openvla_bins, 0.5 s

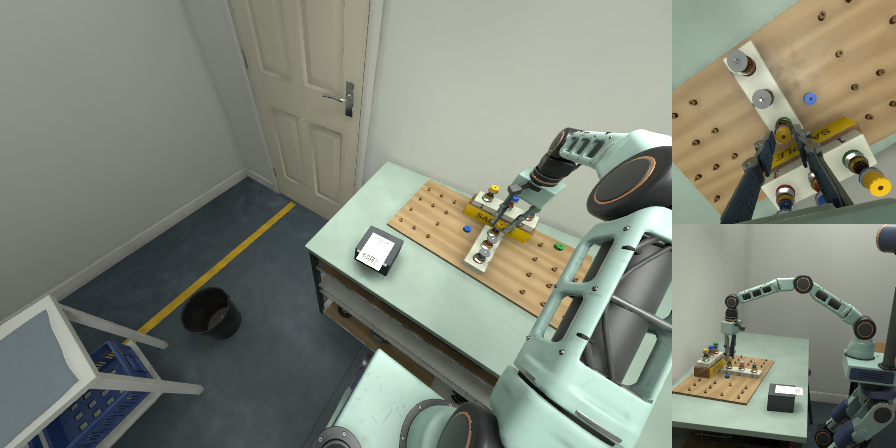R 548 -5 733, 1 63 78, -53 -66 53, 33. Base. Camera 672, 0 -62 -78

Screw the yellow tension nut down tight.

128 128 128 128 125 128 23 128 128 128
